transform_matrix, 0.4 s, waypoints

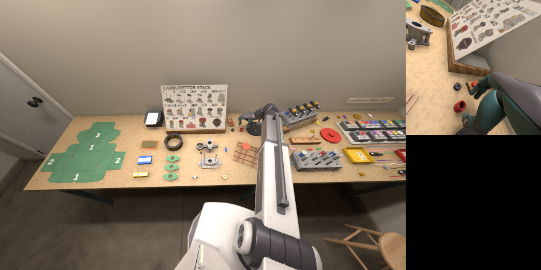R 712 128 916, -1 1 -100, 32 95 0, 41, tips 15 19 122, 24 76 123, 7 76 123, -8 32 78, -18 32 70. Base. Camera 22 196 1678, 54 19 -82, 34 -94 0
matrix: -0.948 0.320 -0.011 0.712 0.319 0.948 0.005 0.128 0.012 0.002 -1.000 0.916; gripper: 0.041; thumb: 0.015 0.019 0.122; index: 0.024 0.076 0.123; middle: 0.007 0.076 0.123; ring: -0.008 0.032 0.078; little: -0.018 0.032 0.070
base: 0.000 0.000 0.000

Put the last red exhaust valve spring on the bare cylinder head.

matrix: -0.947 0.320 -0.007 0.712 0.320 0.947 0.007 0.127 0.009 0.005 -1.000 0.907; thumb: 0.015 0.020 0.122; index: 0.024 0.075 0.123
